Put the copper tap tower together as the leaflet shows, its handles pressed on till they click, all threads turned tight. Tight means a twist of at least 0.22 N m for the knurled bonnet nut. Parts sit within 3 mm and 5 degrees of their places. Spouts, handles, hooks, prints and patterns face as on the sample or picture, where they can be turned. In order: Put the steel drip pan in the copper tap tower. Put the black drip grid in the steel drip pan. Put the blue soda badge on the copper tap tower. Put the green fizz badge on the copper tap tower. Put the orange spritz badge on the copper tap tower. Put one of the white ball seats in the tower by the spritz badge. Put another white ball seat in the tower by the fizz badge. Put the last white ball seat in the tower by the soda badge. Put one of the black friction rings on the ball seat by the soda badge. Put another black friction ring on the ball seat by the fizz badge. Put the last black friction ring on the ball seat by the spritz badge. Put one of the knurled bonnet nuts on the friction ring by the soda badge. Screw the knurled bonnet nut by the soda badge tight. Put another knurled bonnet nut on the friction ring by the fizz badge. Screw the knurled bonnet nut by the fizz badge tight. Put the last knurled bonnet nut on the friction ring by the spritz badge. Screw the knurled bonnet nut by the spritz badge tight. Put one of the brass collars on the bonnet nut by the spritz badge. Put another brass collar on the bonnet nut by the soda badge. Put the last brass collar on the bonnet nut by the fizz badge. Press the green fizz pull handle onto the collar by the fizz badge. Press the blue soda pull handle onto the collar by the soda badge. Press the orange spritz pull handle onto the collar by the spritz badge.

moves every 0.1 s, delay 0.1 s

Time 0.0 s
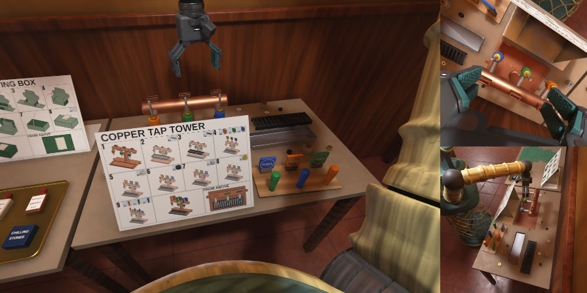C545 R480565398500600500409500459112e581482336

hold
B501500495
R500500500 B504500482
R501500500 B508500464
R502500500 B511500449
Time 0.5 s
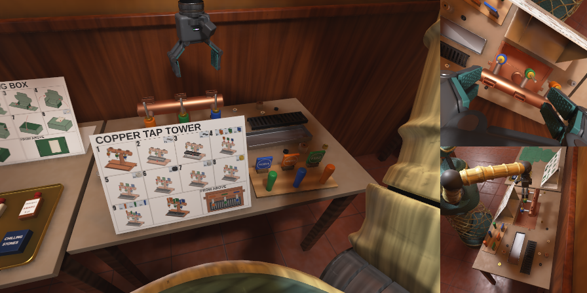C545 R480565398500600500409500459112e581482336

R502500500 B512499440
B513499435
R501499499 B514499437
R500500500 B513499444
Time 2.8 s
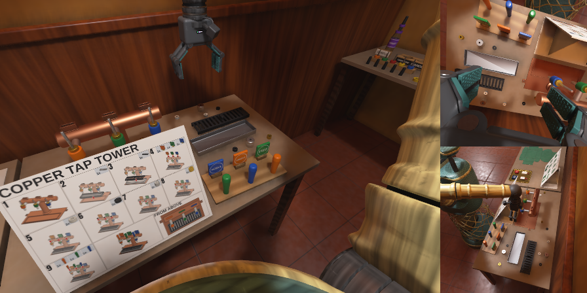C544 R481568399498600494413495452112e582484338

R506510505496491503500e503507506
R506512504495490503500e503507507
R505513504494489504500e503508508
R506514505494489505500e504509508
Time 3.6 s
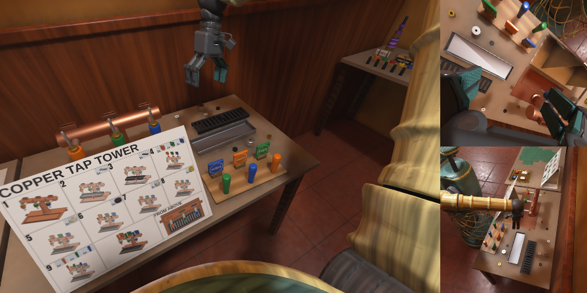C545 R487580404488596475437473427112e585491344

R509518507495486511500e506512509
R510518508495486511500e506513509
R511518508496486512500e506514509
R510519509497486513500e506514509
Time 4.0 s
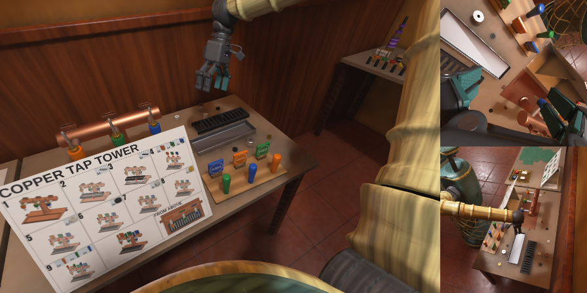C545 R492588407478591465460458419112e588497348

R511519509498486514500e506514509
R511519509499486514500e507514509
R512519509500487515500e507514508
R512519510500488515500e507514508
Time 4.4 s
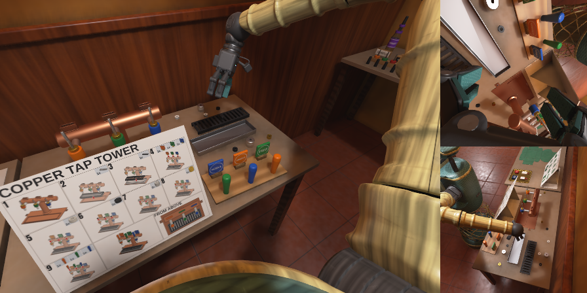C545 R497596412467584457488451414112e590503352

R513519510501488515500e507515508
R513519510502489516500e507514507
R513519510503490516500e507514506
R513518510504491515500e507514506
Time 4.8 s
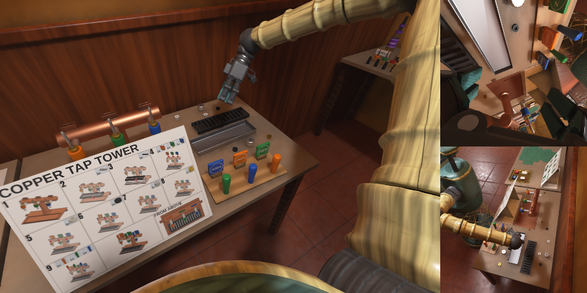C545 R502605416455576452514453413112e593510356

R514518510505491515500e507513505
R514518509506492514500e507513505
R513516509506493514500e507512504
R513516509506494513500e506512504
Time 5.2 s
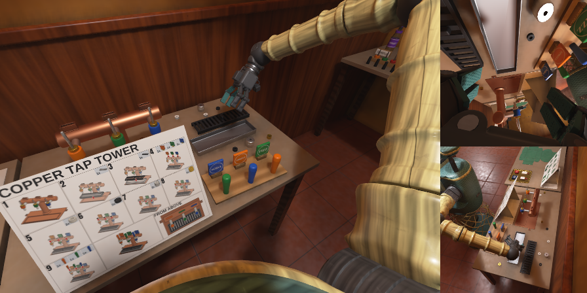C545 R509613421445568452534466413112e596516358

R513516508506495512500e506511504
R512514508507496511500e506510503
R511512507507496510500e505509503
R511512506506496509500e505510503
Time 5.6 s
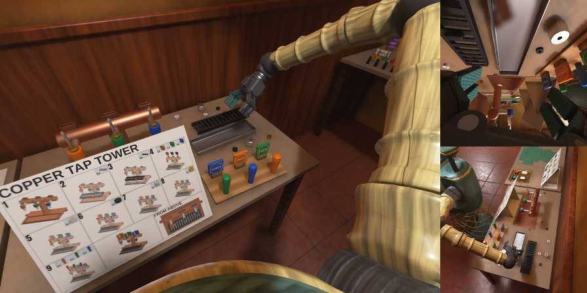C545 R514619425437563454545481413112e598520360

R510511506506497508500e504508502
R509510505505498507500e504507502
R508508504505498506500e503506502
R507507504505498505500e503505501
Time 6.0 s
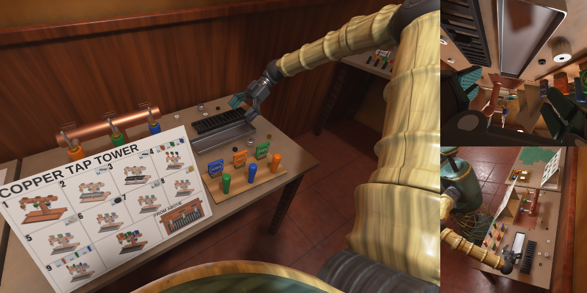C545 R518624427432559456550493414112e600524361

R506506503504499504500e502504501
R504504502502499503500e501503501
R502502501502499502500e501502501
R501501500501500501500
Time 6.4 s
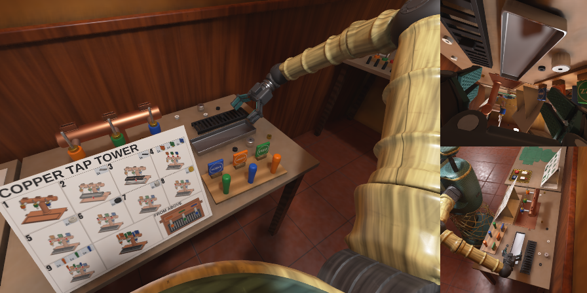C545 R520626428430557457552500415112e601525361

hold
hold
R499499500
hold
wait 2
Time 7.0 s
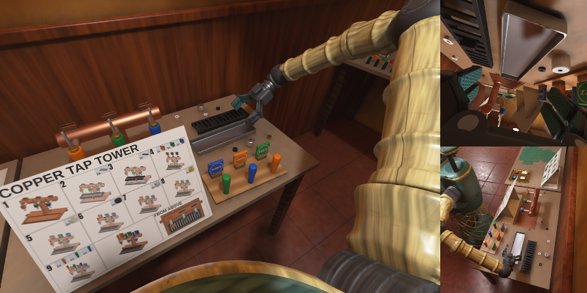C545 R520626428430557457552500415112e601526361

hold
R499499499
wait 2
R499506500
R499513500
R499519500
R499519500501500500500
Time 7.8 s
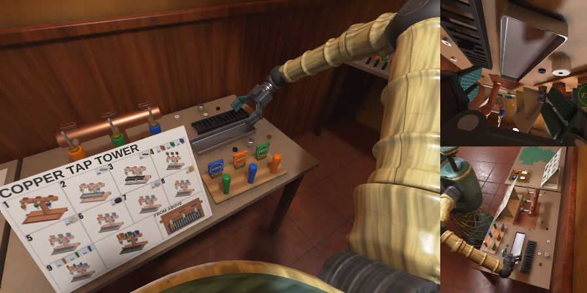C545 R520630429430557457552500415112e601528363

R500515499
R500510499
hold
hold
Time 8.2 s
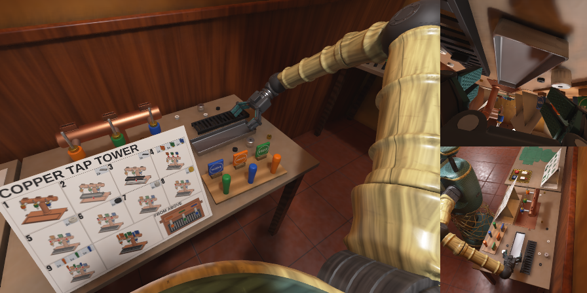C545 R520636428430557458552501415112e600531364

hold
R500505500
R500511501
R500515501
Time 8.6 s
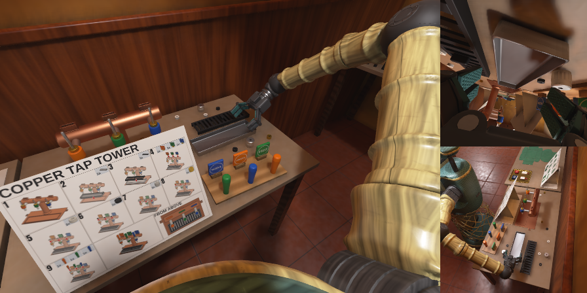C545 R520638429430558458552501415112e600533365

R500514501500501500500
R500512500
R500509499
R499504499
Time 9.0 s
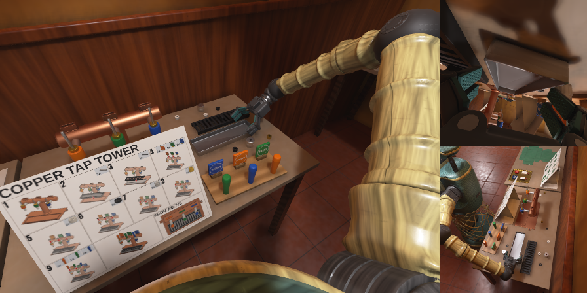C545 R521644429430558458551500414112e600536366

hold
R499499499500500500464
hold
hold
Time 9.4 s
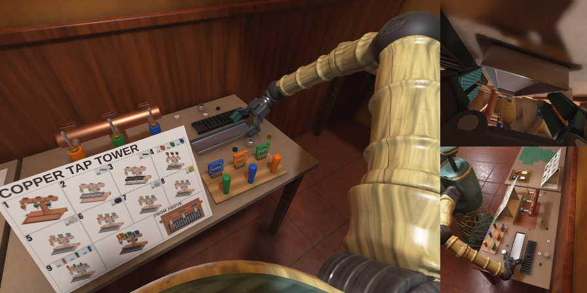C545 R520644429430557458551500414110e600536366

hold
hold
hold
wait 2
R499492499e498494498
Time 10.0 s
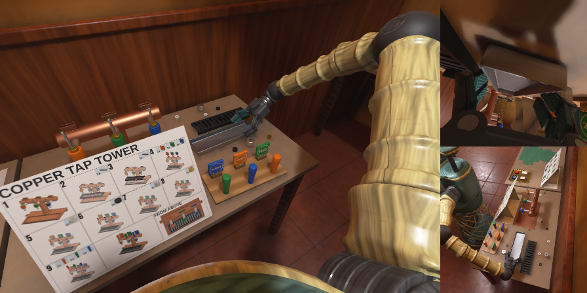C545 R520645429430557458551500414089e600536366

R498483499e499488495
R495473497e501484493
R491469493
R482474487
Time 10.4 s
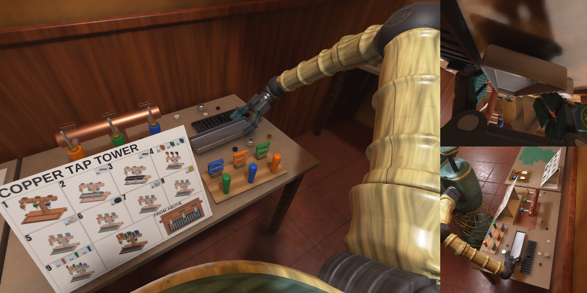C545 R519637428430558459551500414089e600529363

R474483480
R465490474499499501500
R459494470e489488499
R456498468e486489501
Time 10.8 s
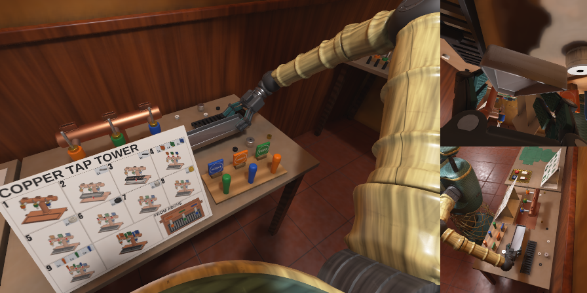C545 R506630419430558458552500414089e597522361

R456500468500499501500
R457501468500498501500
R457502468
R456502468e480495505
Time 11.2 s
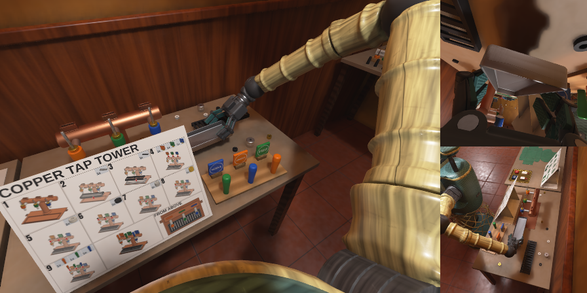C545 R488631405431558457553500415089e590519362

R456501468
R457501470
R461502473
R462503474
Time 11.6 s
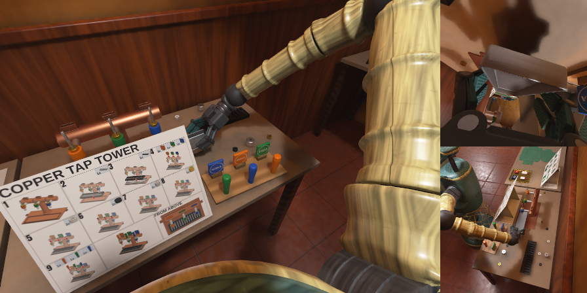C545 R469632391431558457553500415089e581517365

R462504474e477501507
R461505475499501501500e475502507
R462507476e478507509
R465509477e481511510
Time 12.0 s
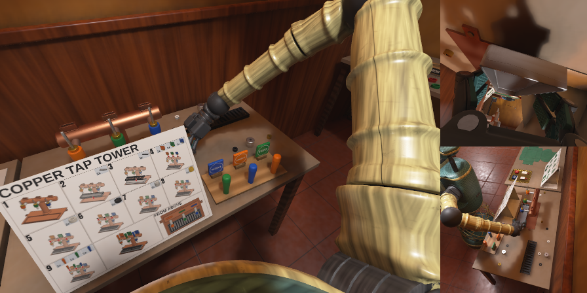C545 R452634380431558458552500415089e570517367

R468509480
R475508485500501501500
R484505490
R493502495
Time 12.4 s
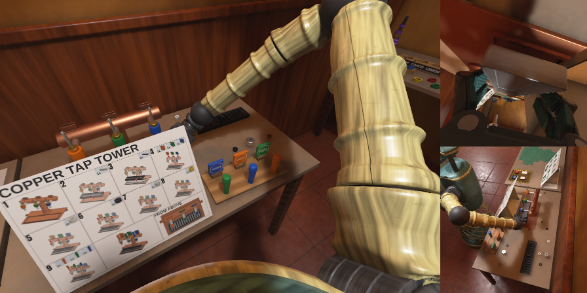C545 R440639372430559459551500414089e563521370

R498500499499500502500
hold
hold
hold
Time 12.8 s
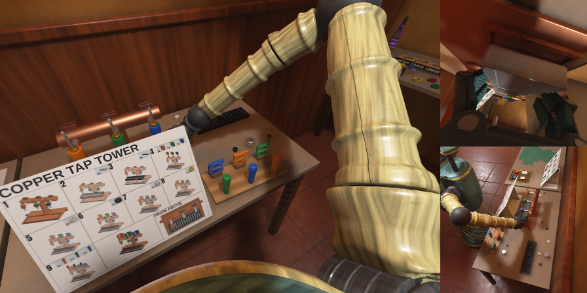C545 R439639371430558458551500414089e564522371

R500500500500500500500
R501501500500500499500
R501501500500500499500
R501502500500500499500
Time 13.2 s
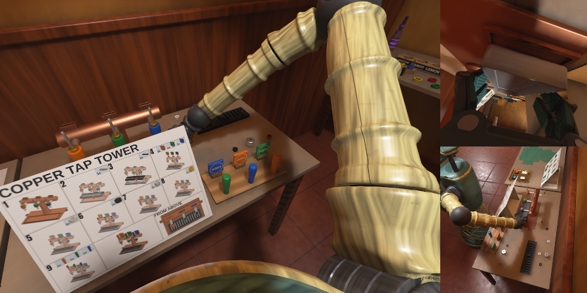C545 R439640371431559459551500414089e562521370

R501503500
R500504500
R499503499
R497502498
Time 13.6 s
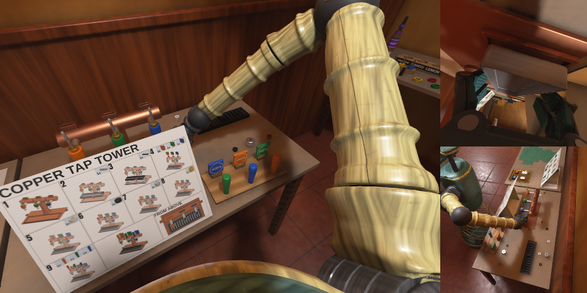C545 R439641371431558458551499414089e562522371

R498503499501500501500
R500506500500500502500
hold
R501501500
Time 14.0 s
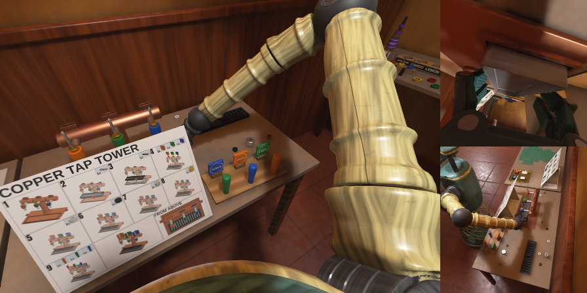C545 R439643371429557458551500414090e564525372

hold
R500500500
hold
hold
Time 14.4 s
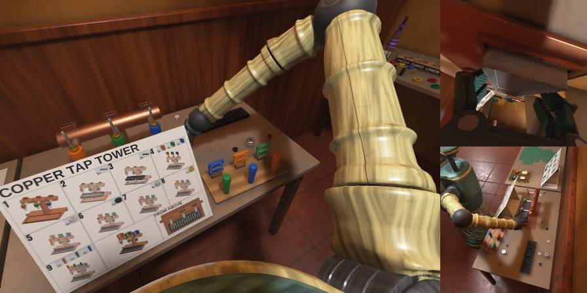C545 R439643371430557458551500414089e563525372

R500500500500500500516
hold
hold
hold
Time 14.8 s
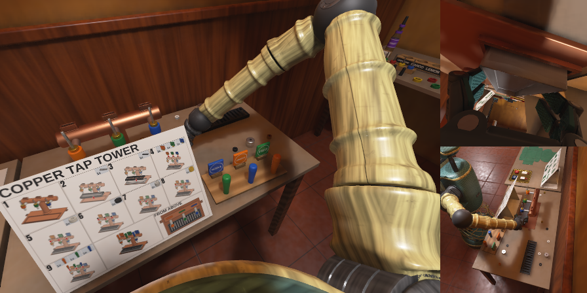C545 R439643371430557458551500414106e564525372

hold
hold
R503493501
R507487504
R511483507
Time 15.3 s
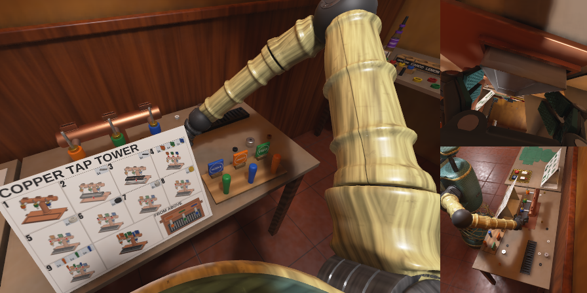C545 R440641372430557458551500414106e565523371

R514483511e510485491
R521482519e513486490
R528484527500500500495e518490491
R532488533500500501500e519496494
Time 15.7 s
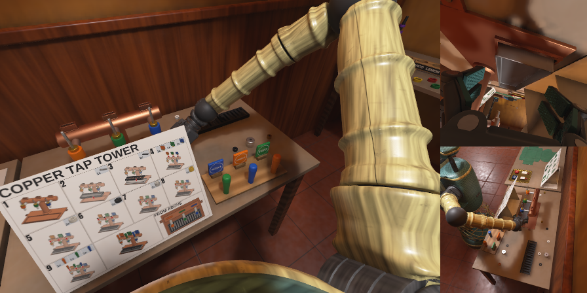C545 R448633379429557458551500414106e572518367

R533493537e518501496
R534496540e516504498
R534497539499500501500e514506500
R534497540e513508501
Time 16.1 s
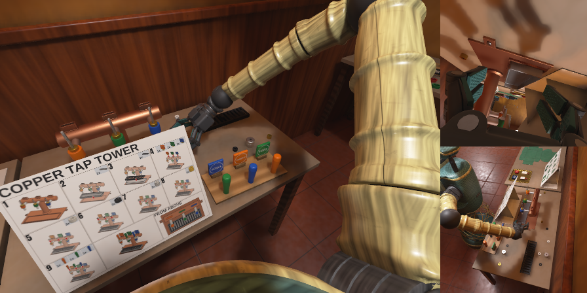C545 R463630395429556458551501414101e579519366

R533498540
R533499540
R533498539
R533498539500500501500
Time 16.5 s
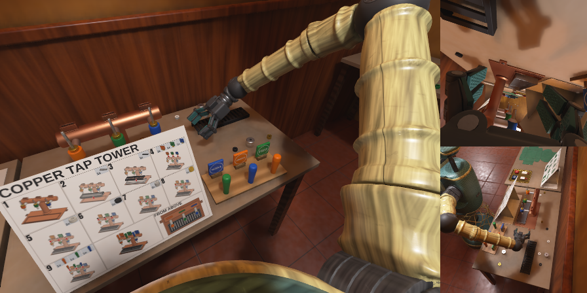C545 R478630413428556458551500414101e584524367

R533498540e505513504
R533499540e501513505
R532498540500501500500e500514506
R533498539499501501500
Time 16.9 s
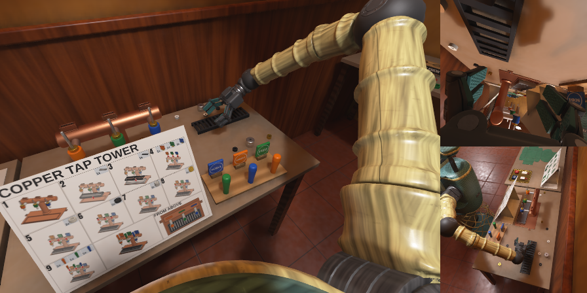C545 R492629431428555458551501414101e586530369

R533498540
R533500540
R531500538
R528502534
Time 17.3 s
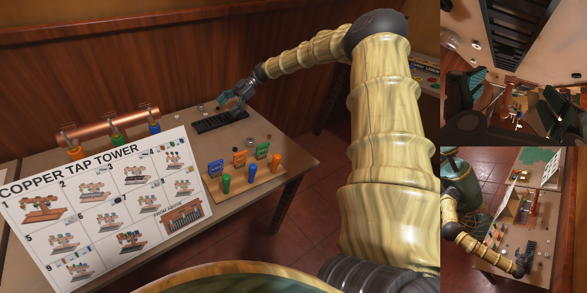C545 R507628448427554458550500414101e584540373

R523505529500501501500
R516511521
R510515513
R504514506
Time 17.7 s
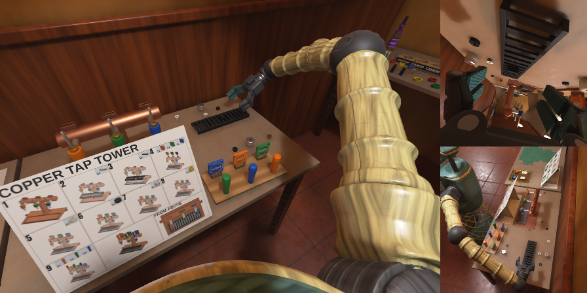C545 R517632460426553458550500413101e581551377

R500510502
R498505499
R498501499
hold
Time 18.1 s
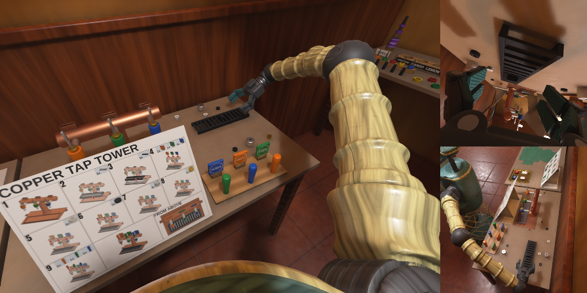C545 R517636461426553458550501413101e581553378

hold
R499506500
R499513499
R500515499
